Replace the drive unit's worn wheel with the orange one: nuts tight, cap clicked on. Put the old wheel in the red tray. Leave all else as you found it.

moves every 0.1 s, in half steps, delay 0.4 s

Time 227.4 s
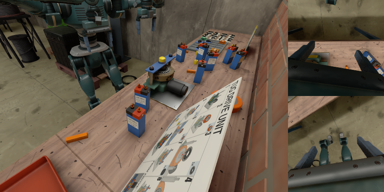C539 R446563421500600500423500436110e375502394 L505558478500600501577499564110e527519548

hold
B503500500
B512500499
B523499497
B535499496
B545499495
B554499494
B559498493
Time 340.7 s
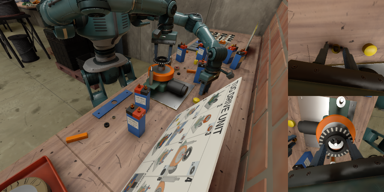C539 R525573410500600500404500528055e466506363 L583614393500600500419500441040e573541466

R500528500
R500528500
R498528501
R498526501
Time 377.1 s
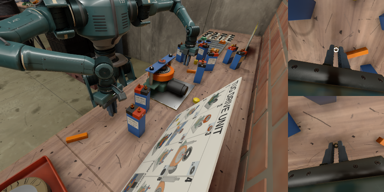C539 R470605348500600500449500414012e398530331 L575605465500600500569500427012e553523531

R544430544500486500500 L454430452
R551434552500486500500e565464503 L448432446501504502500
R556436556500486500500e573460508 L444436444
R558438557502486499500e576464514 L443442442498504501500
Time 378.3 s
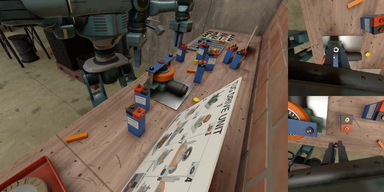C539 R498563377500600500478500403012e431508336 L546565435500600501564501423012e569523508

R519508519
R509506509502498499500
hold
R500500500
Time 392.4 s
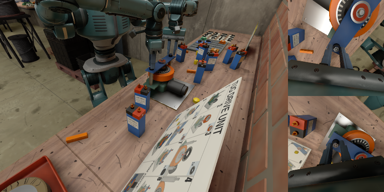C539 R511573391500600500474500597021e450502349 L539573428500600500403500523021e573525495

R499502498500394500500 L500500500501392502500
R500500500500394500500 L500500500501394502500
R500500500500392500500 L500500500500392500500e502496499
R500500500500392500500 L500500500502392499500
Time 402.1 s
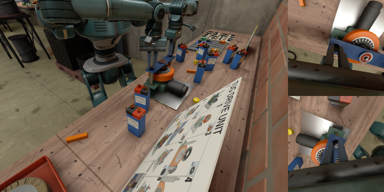C539 R511573391500600500401500513012e450508346 L539574428500600501442500419012e573525495

R503500501500606500500 L501500502500608500500
R504500503500608500500 L502500504500608500500
R504500503500608500500 L502500504500608500500e500496500
R503500501500606500500 L504500503500608500500
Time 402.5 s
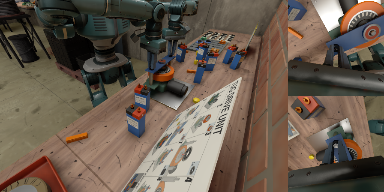C539 R511573391500600500441500581012e450504347 L539574428500600500401500486012e573525495

R503500501500606500500e499472512 L504500503500606500500
R503500501500608500500 L504500503499606498500
R503500501500606500500 L504500503499606498500
R503500501500606500500 L503500501499606498500
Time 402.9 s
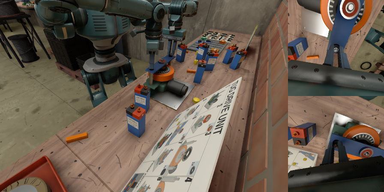C539 R511573391500600500518500598012e450501349 L539574428500600500422500562012e573525495

R504498503500608500500 L503500501500608500500
R504498503500608500500 L504500500499608498500e500496500
R502498504500606500500 L504500500499608498500
R502498504500608500500 L504500500499608498500
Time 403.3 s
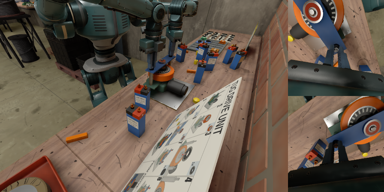C539 R511573391500600500583500556012e450495351 L539574428500600500490500600012e573526495

R502498504500606500500 L504500500499606498500
R502498504502582499500 L504500500499582498500
R502498504502540499500 L502500499499540498500
hold
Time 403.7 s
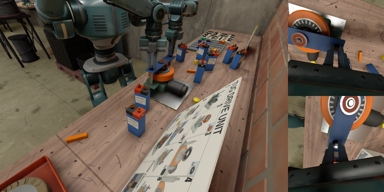C539 R511574391500600499598500479012e450490355 L539574429499600500566500575012e573526495

hold
R502498504500500500510 L502500499500500500510
R502498504500500500509 L502500499500500500509
hold
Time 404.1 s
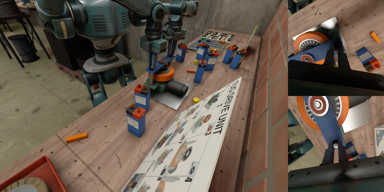C539 R511574390500600499570499429012e451486358 L539574429500600501596500528012e573526495

hold
R497500499500490500500 L500500500500492500500
R500500500500454500500 L500500500500456500500
R500502500500416500500e500512491 L500500500500416500500e499492503
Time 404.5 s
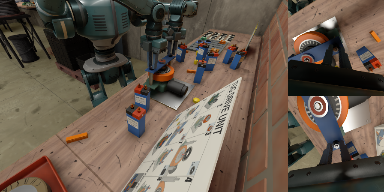C539 R512573391500600499570499428021e451485358 L539574429500600501596500527022e573526495

R499502498500398500500e498526480 L500502500500396500500
R499500498500392500500 L500500500500392500500
R499500498500392500500 L500500500500392500500
R502500499499392498500 L500500500500392500500
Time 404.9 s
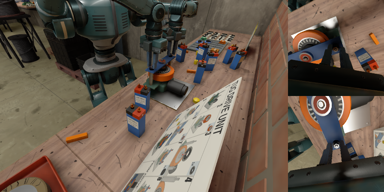C539 R511573391500600499580499439021e451487357 L539574429500600501591500540021e573526495

R500500500499394498500 L501500502500394500500
R500500500500392500500 L500500500500392500500
R500500500498392501500 L500500500500392500500
R500500500497392499500 L500500500501392502500e501494502
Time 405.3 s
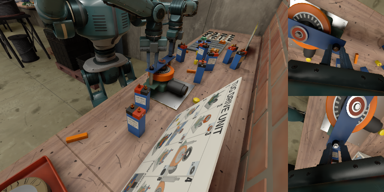C539 R511573391500600500599500514021e450493353 L539574428500600500536500593021e573525495

R500500500500394500500 L500500500501392502500
R499502498500394500500 L500500500500394500500
R499502498500392500500 L500500500500394500500
R500500500500394500500 L500500500500394500500
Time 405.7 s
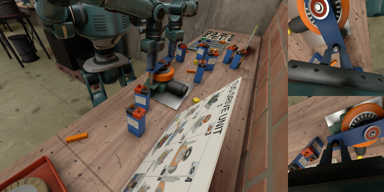C539 R511573391500600500559500581021e450498350 L539574428500600500457500590021e573526495

R500500500500394500500 L500500500500392500500
R500500500500392500500e502510499 L500500500500392500500e500494500
R500500500500392500500 L500500500500392500500
R500500500500392500500 L500500500500392500500
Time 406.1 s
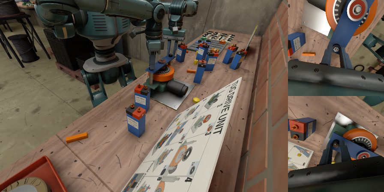C539 R511574391500600500482500598021e450503348 L539574429500600500405500532021e573525496

R500500500500392500500 L500500500501392502500
R500500500499392498500 L500500500501392502500
R500502500499394498500 L500500500500392500500
R500500500498392501500e498510496 L500500500502392499500e501494497
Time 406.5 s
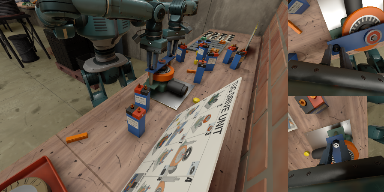C539 R511573391500600500417500556021e450506347 L539574429500600500411500454021e573525496

R500500500498392501500 L500500500502394499500
R500500500500394500500 L500500500500394500500
R500500500500394500500 L500500500500392500500
R500500500500400500500 L500500500500400500500
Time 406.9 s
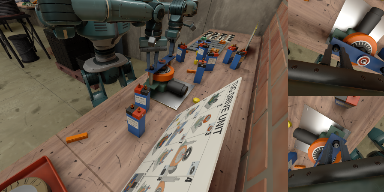C539 R511573391501600500402501479021e450510346 L539574429500600500472500404021e573525496

R500500500498436501500 L500500500500438500500
L500500500500476500500
hold
R500500500500500500479 L500500500501500502479
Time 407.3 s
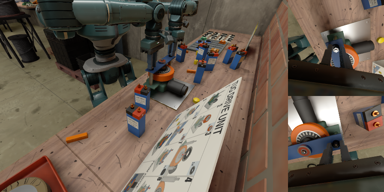C539 R511573391500600500448500415021e450513345 L539574429500600500550500413021e573525495

hold
L500500500500502500500
hold
R500500500500508500500 L500500500500508500500
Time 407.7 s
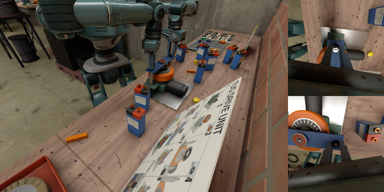C539 R511573391500600499474499404021e450514345 L539574429500600500572500431021e573525495

R500500500500544500500 L500500500500542500500
R500500500502584499500e498488501 L500500500498580501500e501494502
R500500500502602499500 L500500500498600501500
R500500500502604499500 L500500500499602498500
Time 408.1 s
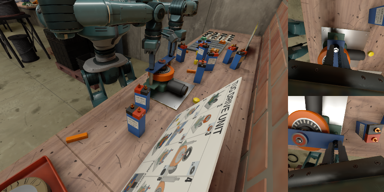C539 R511573391500600499474499403012e450514345 L539574429500600501572501430012e573525495

R500500500500606500500 L500500500499602498500
R501500502500606500500 L500500500500602500500
R501500502500606500500e500482504 L500500500500604500500
R501500502502606499500 L500500500500604500500
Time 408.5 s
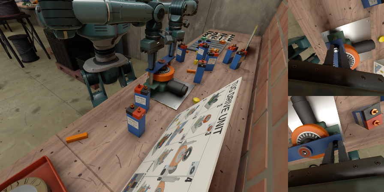C539 R511573391500600500429500430012e450512346 L539574429499600500529501404012e573524496

R501500502502606499500 L501500502498604501500e499496503
R501500502502606499500 L501500502498604501500
R503500501500606500500 L501500502500602500500
R503500501500606500500 L501500502500602500500
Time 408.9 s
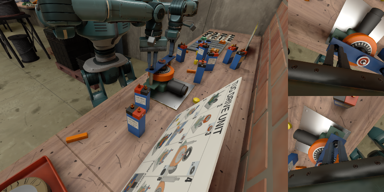C539 R511573391500600499400500501012e450509346 L539574428500600501454501411012e573525495

R503500501500606500500 L501500502500604500500
R503500501502606499500e499478507 L502500504500604500500e499496503
R503500501502606499500 L502500504500602500500
R503500501500606500500 L502500504500602500500
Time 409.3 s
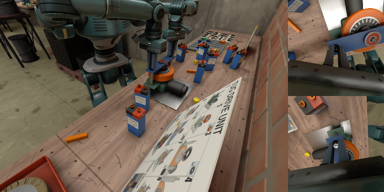C539 R511573391500600500430500572012e450506347 L539574428500600500405500468012e573525495

R503500501500608500500 L504500503499604498500
R503500501500606500500 L504500503499602498500
R503500501500606500500 L504500503500604500500
R503500501500604500500 L504500503500602500500e500494500
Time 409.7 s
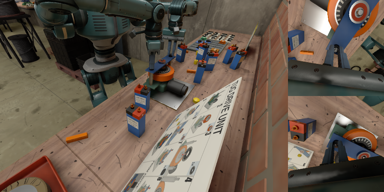C539 R511574391500600500503500600012e450502348 L539574428500600500410499544012e573525495

R503500501500606500500e501472515 L504500503499602498500
R503500501500600500500 L505500502499602498500
R503500501500562500500 L504500500499602498500
L504500500499596498500
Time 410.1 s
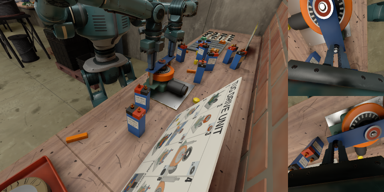C539 R511574391500600500574500568012e450498350 L538574428499600500467500594012e573526495

L504500500499562498500
hold
hold
L503500501502502499500
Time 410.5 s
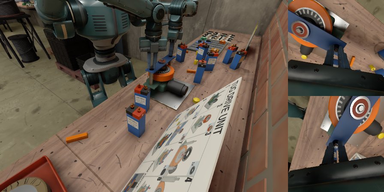C539 R511574391500600499600500509013e450493353 L539574429499600500541500591012e573525495

hold
hold
R503500501500502500515 L503500501500500500514
hold
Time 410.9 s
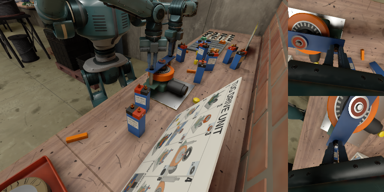C539 R511574391500600499600500508013e450493353 L539574429500600500564500577012e573526496

hold
hold
hold
R498494501 L500494500
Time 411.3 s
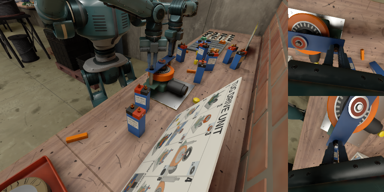C539 R511574391500600499600500507017e450493353 L539574429500600501564500577018e573526495

R498484501 L502486499
R495472496 L503476496
R492464489 L504468491500500500521
R477462474 L512466475
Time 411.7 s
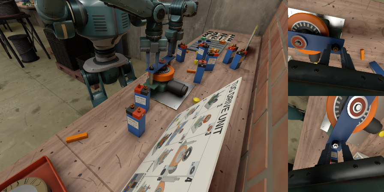C539 R511574391500600499600500507028e451493353 L539574429500600501564500577026e573526495

R462466459 L523470458
R447474440 L533482439e508490452
R439484429 L541494425
R440490430 L546508418
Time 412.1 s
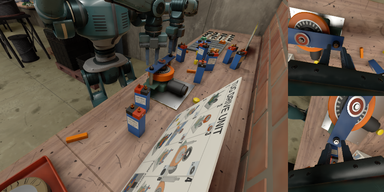C539 R510568390500600499600500507028e448490353 L540569428500600501564500577029e574524494

R448494442500500500500 L548522417
R464496458 L546538421497500499500
R477498474 L545550423
R489498488 L544556426
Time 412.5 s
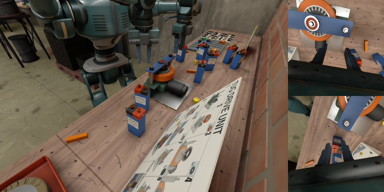C539 R500562378500600500600500507028e433488345 L547565415500600501564500577047e575523484

L544558426
L542562427
L539564433
L532572446
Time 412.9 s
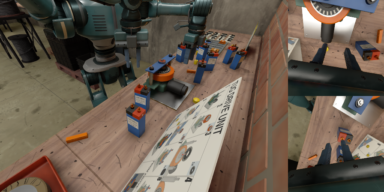C539 R491561368500600500600500507028e422489341 L556572398500600501564500577047e575526470

L524580460
L514578476e489526476
L508568489
L503552496
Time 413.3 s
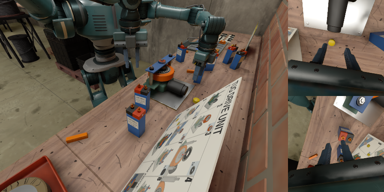C539 R491561367500600500600500507028e421489341 L565585382500600501564500577047e573531457

L500534500
hold
L500504500
L500500500
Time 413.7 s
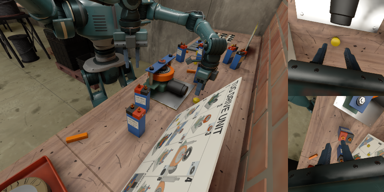C539 R491561367500600500600500507028e421489341 L569601377500600501564500577047e570537451

hold
hold
L500504500
L500510500
L500516500
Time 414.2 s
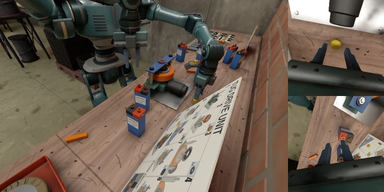C539 R491561367500600500600500507028e421489341 L569606377500600500564500576047e570539451

L500520500
L500524500
L500526500
L500522500
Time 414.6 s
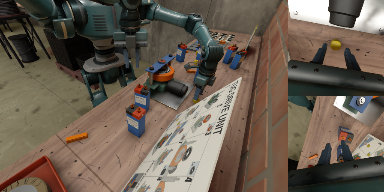C539 R491561367500600500600500507028e421489341 L569607377500600500564500577047e570539451

L500516500
L500512500
hold
L500504500
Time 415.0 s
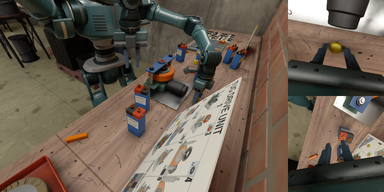C539 R491561367500600500600500507028e421489341 L569612377500600500564500576047e569542451

L500500500501500502460
L500500500501500502460
L499500498500500500460
L500500500499500498466
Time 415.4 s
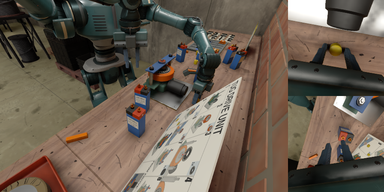C539 R491561367500600500600500507028e421489341 L569614377500600500564500576047e569543450

hold
hold
hold
hold
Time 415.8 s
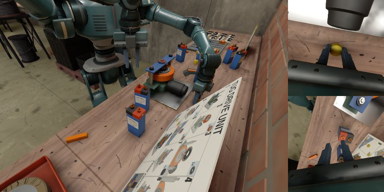C539 R491561367500600500600500507028e421489341 L569614376500600500564500576031e569543450

L500494500
L500484500
L500464500
L498446501
L496426502
L492414507501500502500
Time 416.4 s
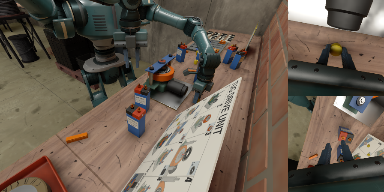C539 R491561367500600500600500507028e421489341 L569613377500600500564500576031e569543450

L481410515
L468414524
L455420534
L441428543
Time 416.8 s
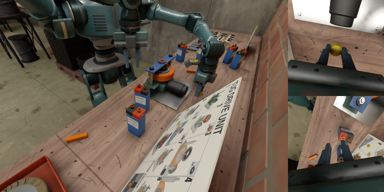C539 R491561367500600500600500507028e421489341 L568600377500600500564500577031e570538452

L435434549
L434434550
L432440551
L427450553
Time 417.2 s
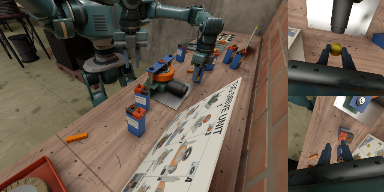C539 R491561367500600500600500507028e421489341 L560582383500600500564500577031e573530456

L423464555e502478517
Re499496503 L421476556
L427488553
L438498545
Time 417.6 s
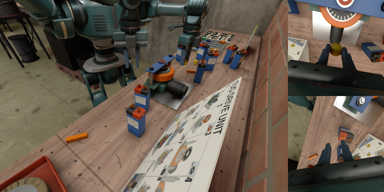C539 R491561367500600500600500507028e421489341 L546568394500600500564500577031e574525462

L456502533
L470502521
L487500509
L496500502
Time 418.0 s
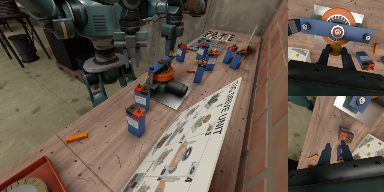C539 R491561367500600500600500507028e421488341 L530563405500600500564500577031e575521465

hold
hold
L499506498
L499512498
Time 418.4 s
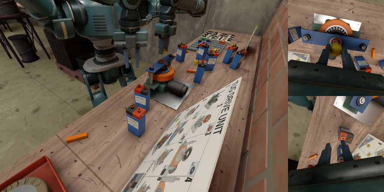C539 R491561367500600500600500507028e421488341 L525564409499600500564501577031e575521465

L500518500501500497500
L500522500
L499526498
L499526498
L500522500
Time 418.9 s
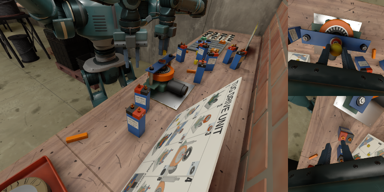C539 R491561367500600500600500507028e421488341 L525565409499600500564500577031e575522465

L501518502
L500518500
L500516500
L500516500
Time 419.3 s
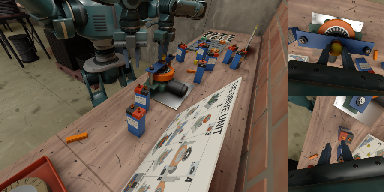C539 R491561367500600500600500507028e421488341 L525571409500600500564500577031e575524464

L500522500
R502502499 L500526500
L500530500
L500530500
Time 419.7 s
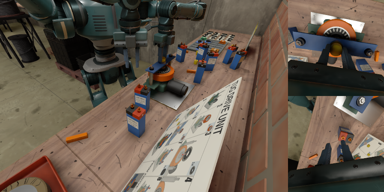C539 R491561367500600499600500507028e421488341 L525573409500600500564500577031e575526465

L500530500
hold
hold
L500528500
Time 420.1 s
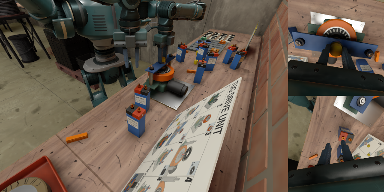C539 R491561368500600499600500507028e421488341 L525574409501600500564500577031e575526465

L500526500
L500520500
L500512500
L500506500
L500500500
L500496500
hold
L500498500
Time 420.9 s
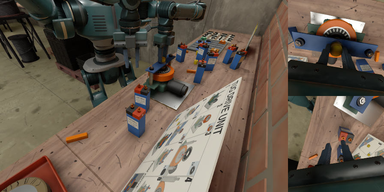C539 R491561368500600499600500507028e421489341 L525574409501600500564500577031e575526465

hold
hold
hold
L500496500
